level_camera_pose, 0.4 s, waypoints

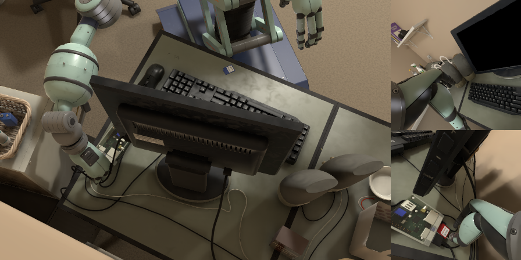R -282 1202 337, -20 98 -3, 77 14 -63, 6, tips 15 32 124, 15 62 126, 6 44 74, -10 40 65. L 210 911 604, 0 100 0, -33 0 94, 96, tips 15 12 123, 21 -106 124, 4 -106 125, -13 -107 122. Camera 1240, -2 94 35, 100 2 0
R429801334480598497577514437006t500500500i500500500m500500500r500500500 L552728401500600500467500594096t500500500i500500500m500500500r500500500

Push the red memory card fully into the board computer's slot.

R429800334480598498577515438008t500499500i500502500
